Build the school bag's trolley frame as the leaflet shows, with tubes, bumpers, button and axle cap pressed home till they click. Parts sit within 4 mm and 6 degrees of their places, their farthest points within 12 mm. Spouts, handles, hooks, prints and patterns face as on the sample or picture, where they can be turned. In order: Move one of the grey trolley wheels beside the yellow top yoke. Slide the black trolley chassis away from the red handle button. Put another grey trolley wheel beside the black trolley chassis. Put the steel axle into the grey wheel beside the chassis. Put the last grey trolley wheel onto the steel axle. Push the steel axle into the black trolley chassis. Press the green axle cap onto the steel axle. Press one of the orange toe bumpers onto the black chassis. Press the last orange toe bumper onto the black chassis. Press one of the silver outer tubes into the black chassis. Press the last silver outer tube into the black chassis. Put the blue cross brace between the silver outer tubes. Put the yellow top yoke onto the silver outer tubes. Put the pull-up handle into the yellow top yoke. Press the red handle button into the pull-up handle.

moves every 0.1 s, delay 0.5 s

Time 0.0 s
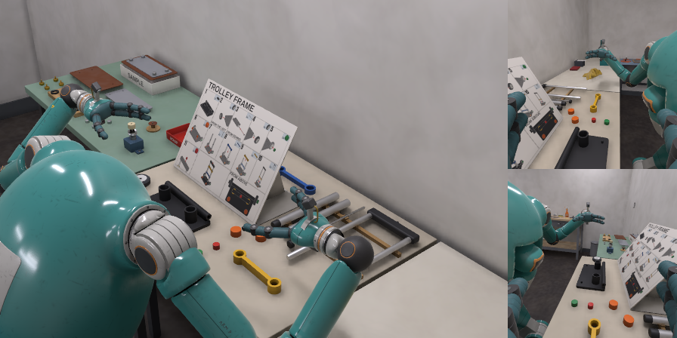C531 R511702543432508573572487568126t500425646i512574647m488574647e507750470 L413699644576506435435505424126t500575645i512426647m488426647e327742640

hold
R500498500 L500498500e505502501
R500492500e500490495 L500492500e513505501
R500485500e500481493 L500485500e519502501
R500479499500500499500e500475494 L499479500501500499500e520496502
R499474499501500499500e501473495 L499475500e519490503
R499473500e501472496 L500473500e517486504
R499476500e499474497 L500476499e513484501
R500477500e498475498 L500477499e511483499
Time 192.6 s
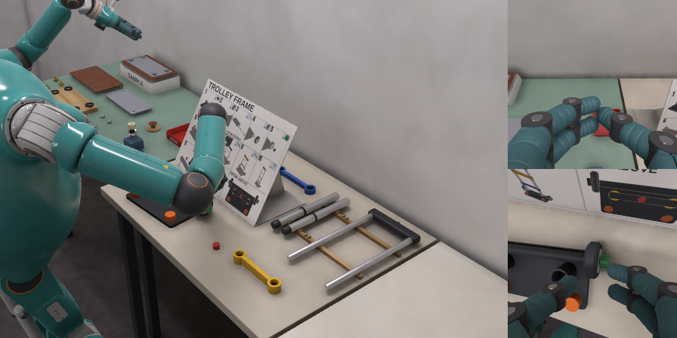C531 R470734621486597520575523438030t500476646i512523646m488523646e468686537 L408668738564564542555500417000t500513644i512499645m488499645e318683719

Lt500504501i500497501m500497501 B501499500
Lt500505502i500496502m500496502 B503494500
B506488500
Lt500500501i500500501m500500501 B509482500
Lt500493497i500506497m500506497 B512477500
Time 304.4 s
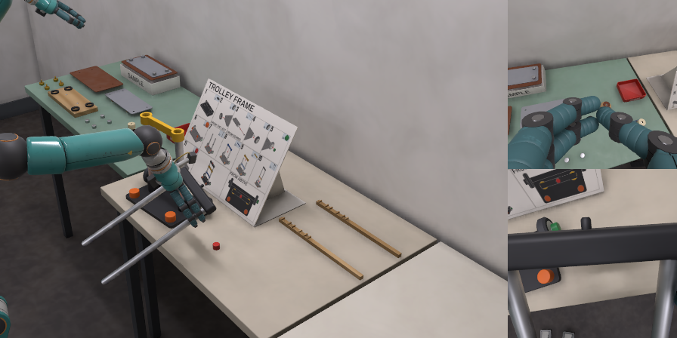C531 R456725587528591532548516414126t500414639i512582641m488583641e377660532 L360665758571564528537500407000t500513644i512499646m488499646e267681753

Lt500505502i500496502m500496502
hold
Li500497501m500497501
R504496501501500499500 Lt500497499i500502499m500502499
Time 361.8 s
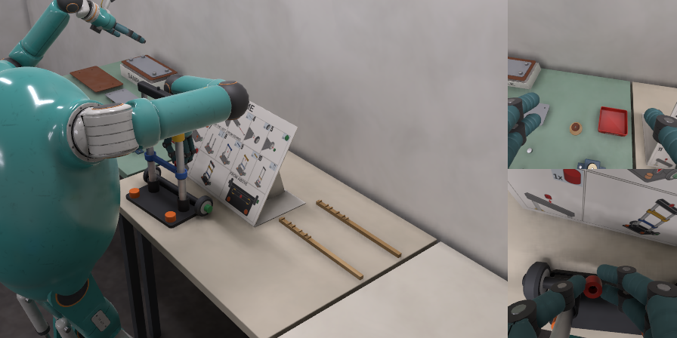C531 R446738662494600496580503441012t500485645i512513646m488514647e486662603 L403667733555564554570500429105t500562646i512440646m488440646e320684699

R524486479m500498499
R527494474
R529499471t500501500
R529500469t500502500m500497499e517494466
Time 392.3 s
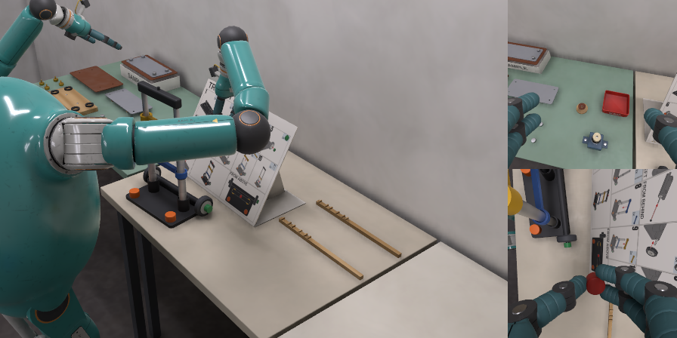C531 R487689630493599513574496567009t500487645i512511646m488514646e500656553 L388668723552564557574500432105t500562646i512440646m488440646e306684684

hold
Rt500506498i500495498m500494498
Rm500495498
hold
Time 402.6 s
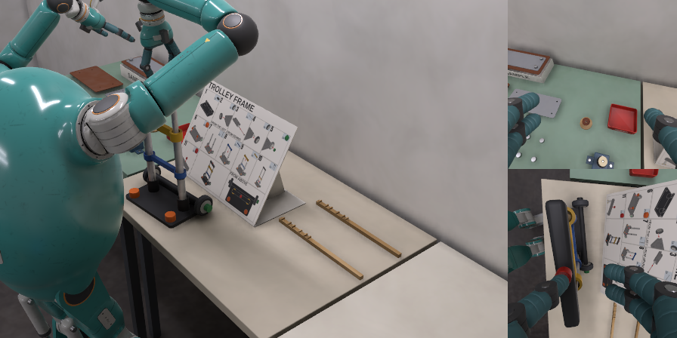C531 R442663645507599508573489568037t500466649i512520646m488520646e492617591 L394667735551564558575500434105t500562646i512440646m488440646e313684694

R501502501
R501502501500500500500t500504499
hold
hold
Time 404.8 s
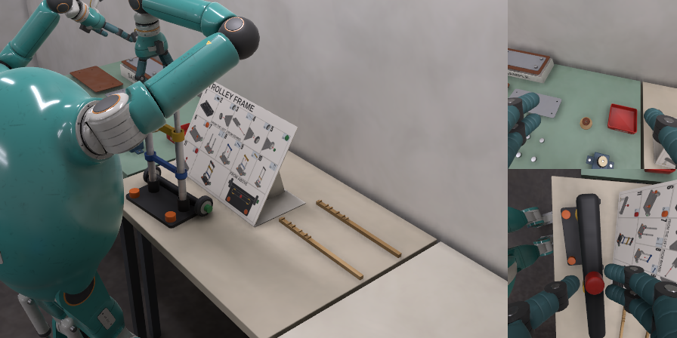C531 R438669641504600505573493568023t500479646i512519646m488520646e493620592 L394667735551564558575500434105t500562646i512440646m488440646e313684694

Rt500515494i500490496m500490496
Rt500517492i500487495m500488495
Rm500488495
Rt500516492i500486494m500487494
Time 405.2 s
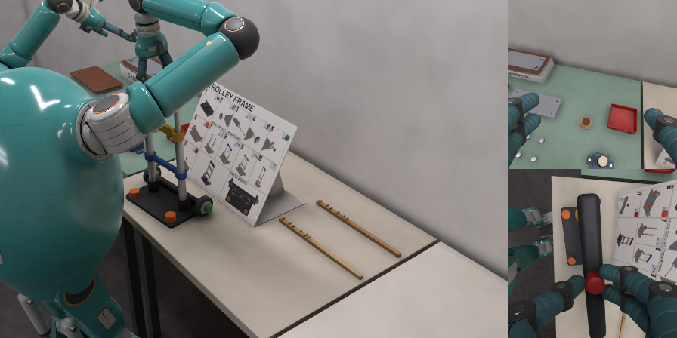C531 R438669641504600505573493568013t500485645i512514646m488515646e493620592 L394667735551564558575500434105t500562646i512440646m488440646e313684694

Rt500516493m500486495
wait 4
R500500500
hold
hold
R500497500t500515494m500487495
R500495500
hold
R499498500t500513494i500487495m500488495
Rt500512494i500488495m500489495
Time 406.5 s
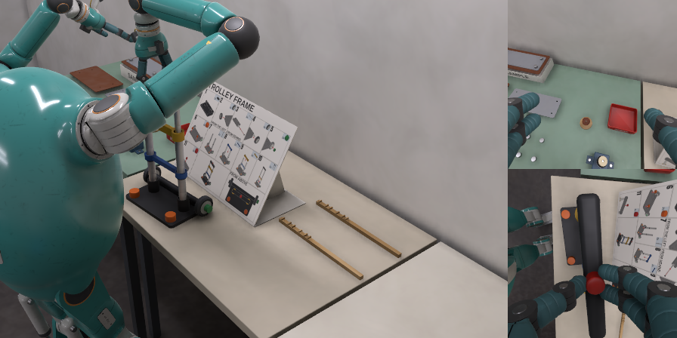C531 R438669641504600505573493568010t500487645i512514646m488514646e493620592 L394667735551564558575500434105t500562646i512440646m488440646e313684694

Rt500511495i500489496m500490496
Rt500510496i500490496
R500501500i500489496
R500502500t500511495
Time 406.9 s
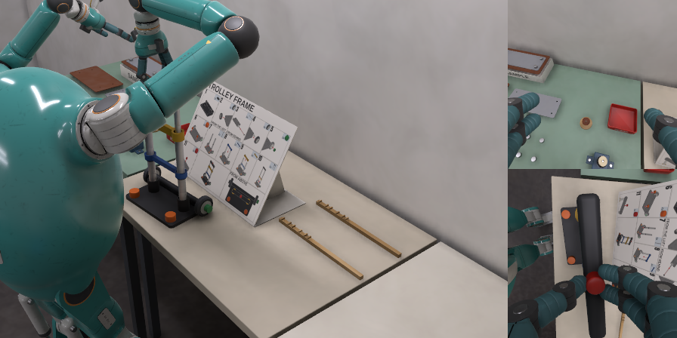C531 R438668641504600505573493568010t500487645i512514646m488514647e492619592 L394667735551564558575500434105t500562646i512440646m488440646e313684694

R500503500
R500503500
R500502500
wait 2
Rt500505498i500495498m500495498
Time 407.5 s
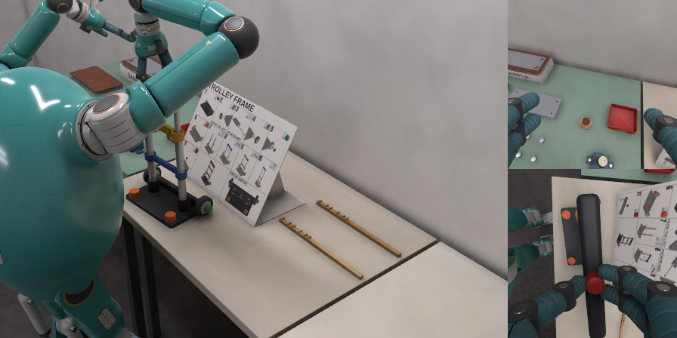C531 R438669641504600505573493568010t500487645i512514647m488514646e492619592 L394667735551564558575500434105t500562646i512440646m488440646e313684694

Rt500500501i500499500m500499500
Rt500498500i500502500m500502500
Rt500497500i500503500m500503500
Rt500496499i500505500m500504500
Rt500492500i500508500m500508500
Rt500487500i500512500m500511500
hold
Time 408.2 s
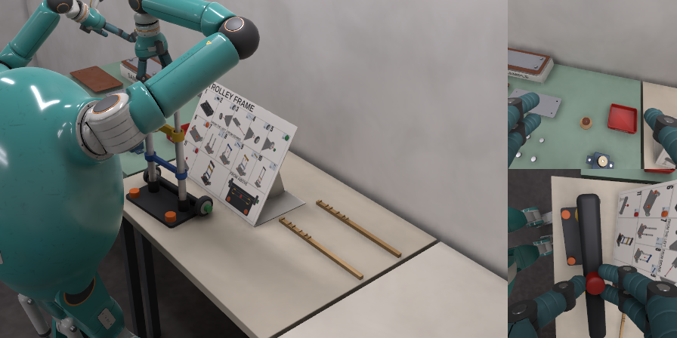C531 R438669641504600505573493568012t500486646i512514647m488515647e493620592 L394668735551564558575500434105t500562646i512440646m488440646e313684694

hold
Rm500503500
hold
hold
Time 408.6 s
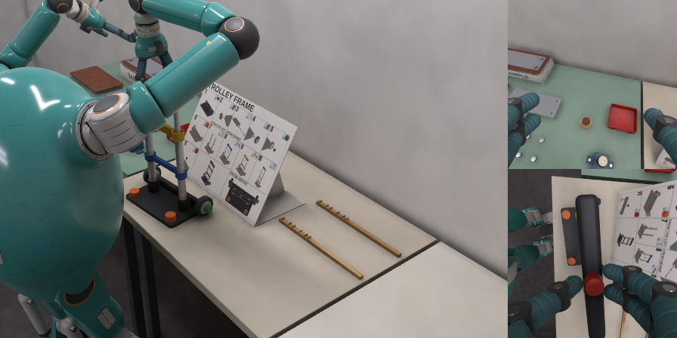C531 R438669641504600505573494568023t500480645i512520647m488520647e493620592 L394668735551564558575500434105t500562646i512440646m488440646e313684694

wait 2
R500495500
R500485500
R501478499
R503475497
R512479491
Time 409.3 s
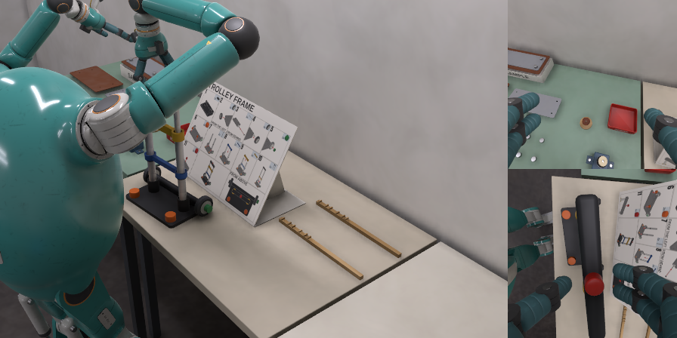C531 R438669641504600505573494568040t500471645i512528647m488528647e493620592 L394667735551564558575500434105t500562646i512440646m488440646e313684694

R525487482
R535494475
R538496471
R538497471
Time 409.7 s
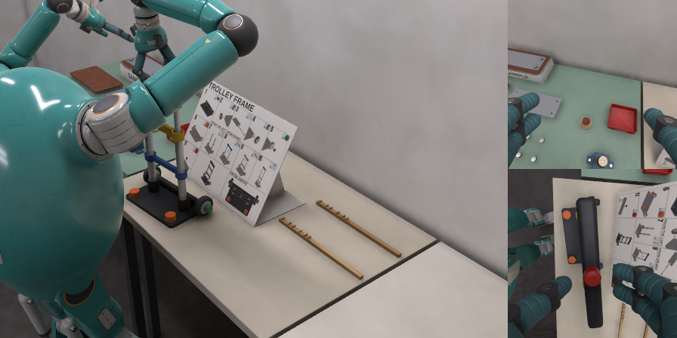C531 R438664641504600505573494568040t500471645i512528647m488528647e492617592 L394667735551564558575500434105t500562646i512440646m488440646e313684694

R538498472500501500500e514506452
R539501472502504501500
R540505472503506503500
R541510472505509504500
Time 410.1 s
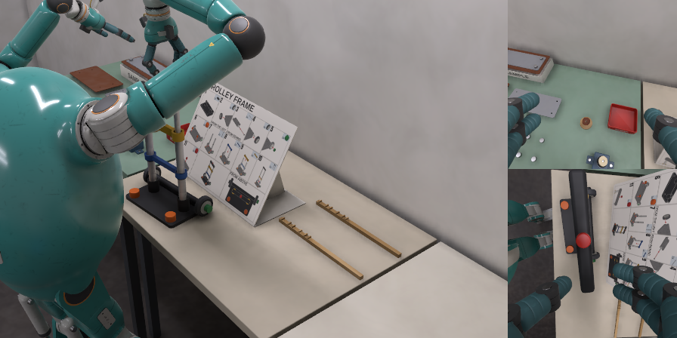C531 R448657634504600505573493568040t500471645i512528647m488528647e497617581 L394668735551564558575500434105t500562646i512440646m488440646e313684694

R539513474507512505500
R537514475508513506500
R535516476509514506500
R534516477509514506500
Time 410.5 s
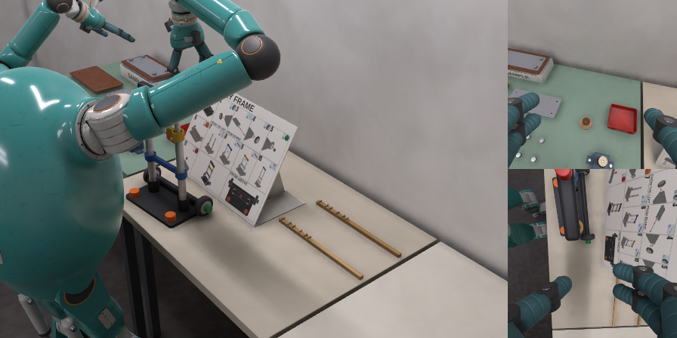C531 R465657621503600507574493566040t500471645i512528647m488528647e504620560 L394667735551564558575500434105t500562646i512440646m488440646e313684694

R534517478508514506500
R534517478508514506500
R534516477509514505500
R530515479508513505500e477500471
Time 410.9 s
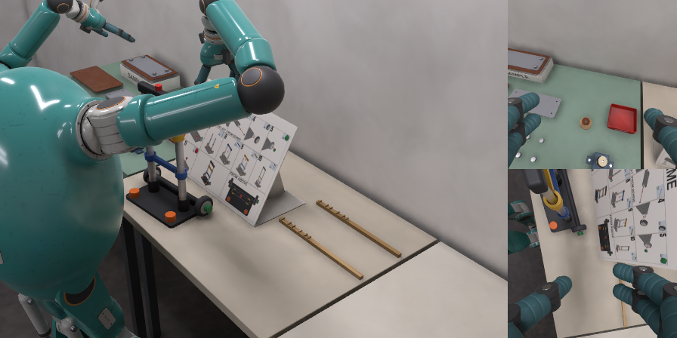C531 R482662610497598517585493552040t500471645i512528647m488528647e503626532 L394668735551564558575500434105t500562646i512440646m488440646e313684694

R524512483506510504500
R516508490504507503500
R507504496
hold
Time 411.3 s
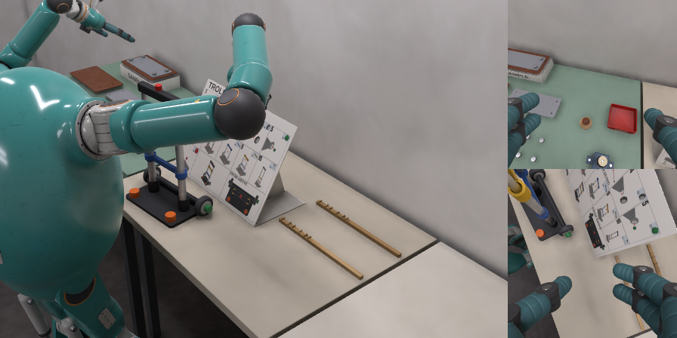C531 R497669600493595531595496532040t500471645i512528647m488528647e493626510 L394668735551564558575500434105t500562646i512440646m488440646e313684694

R500500500
hold
hold
hold
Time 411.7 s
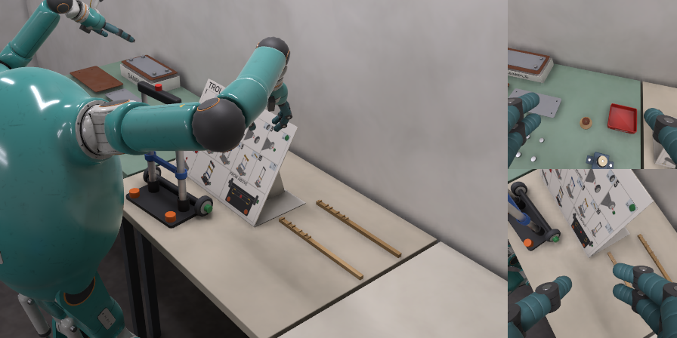C531 R508674593493591541599500516040t500471645i512528647m488528647e485626500 L394668734551564558575500434105t500562646i512440646m488440646e313684694

hold
hold
hold
hold
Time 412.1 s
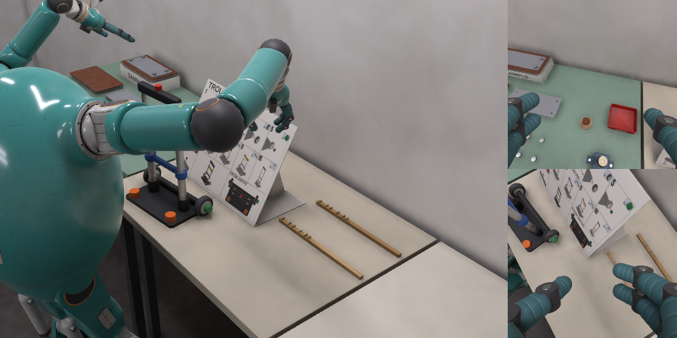C531 R508674593493591541599500515040t500471645i512528647m488528647e485626500 L394668735551564558575500434105t500562646i512440646m488440646e313684694

hold
hold
hold
hold
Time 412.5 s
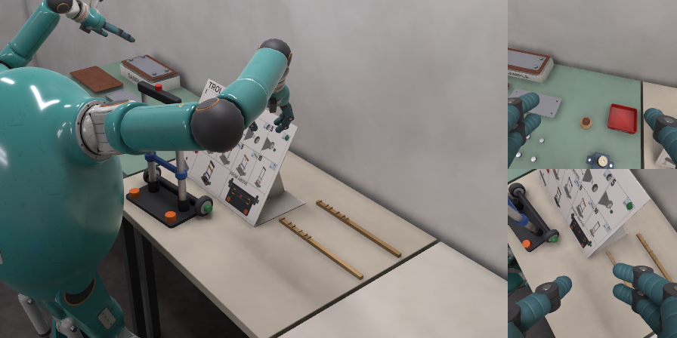C531 R508675593493591541599500515040t500471645i512528647m488528647e485626500 L394668735551564558575500434105t500562646i512440646m488440646e313684694

hold
hold
hold
hold
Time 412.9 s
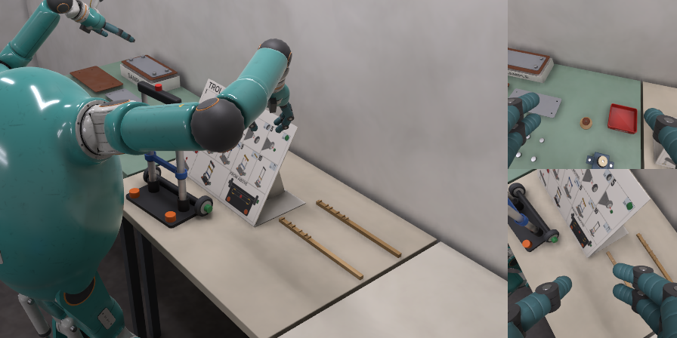C531 R508675593493591541599500515040t500471645i512528647m488528647e485626500 L394668735551564558575500434105t500562646i512440646m488440646e313684694

done
